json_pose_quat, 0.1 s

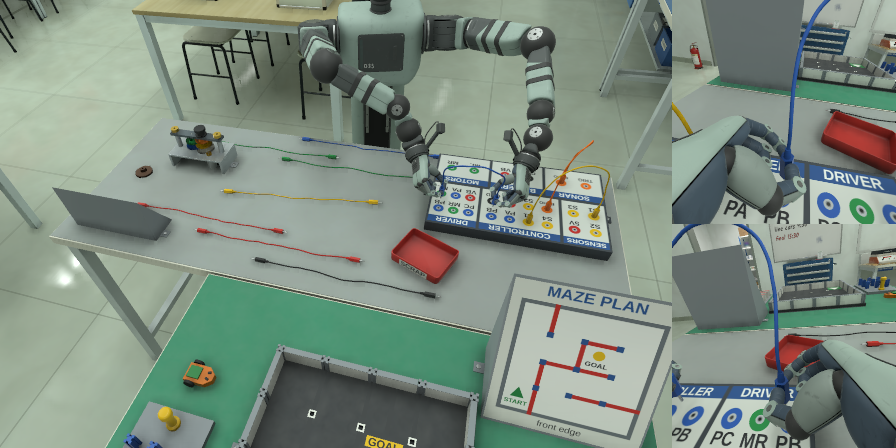R 626 153 93, 40 72 -56, 87 -49 -1, 2, tips 15 29 90, 15 49 92, 5 38 53, -9 36 47. L 662 274 93, 15 -77 -62, -96 -26 8, 2, tips 16 -28 90, 17 -48 91, 6 -38 53, -9 -36 47. Base. Camera 1516 -62 925, -68 -6 -73, -3 100 -5
{"right": {"position": [0.626, 0.153, 0.093], "rotation": [0.239, -0.763, -0.445, -0.403], "gripper": 0.002, "thumb": [0.015, 0.029, 0.090], "index": [0.015, 0.049, 0.092], "middle": [0.005, 0.038, 0.053], "ring": [-0.009, 0.036, 0.047]}, "left": {"position": [0.662, 0.274, 0.093], "rotation": [0.294, 0.724, -0.534, 0.323], "gripper": 0.002, "thumb": [0.016, -0.028, 0.090], "index": [0.017, -0.048, 0.091], "middle": [0.006, -0.038, 0.053], "ring": [-0.009, -0.036, 0.047]}, "base": [0.000, 0.000, 0.000]}

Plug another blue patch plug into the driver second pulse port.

{"right": {"position": [0.627, 0.152, 0.075], "rotation": [0.215, -0.754, -0.458, -0.419], "gripper": 0.000, "thumb": [0.015, 0.036, 0.086], "index": [0.016, 0.042, 0.089]}, "left": {"position": [0.662, 0.273, 0.074], "rotation": [0.280, 0.718, -0.541, 0.337], "gripper": 0.000, "thumb": [0.017, -0.036, 0.086], "index": [0.017, -0.040, 0.087], "ring": [-0.009, -0.036, 0.046]}}
